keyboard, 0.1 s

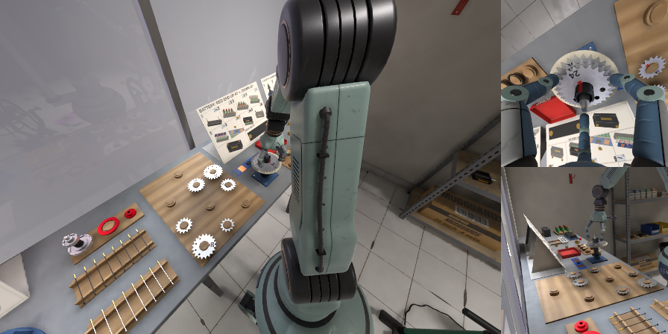R 77 532 535, -5 99 13, -99 -7 15, 87, tips 0 -52 147, 45 25 147, -45 26 147. Base. Camera 673, 0 74 67, 100 0 0

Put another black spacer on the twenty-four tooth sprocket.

> x1
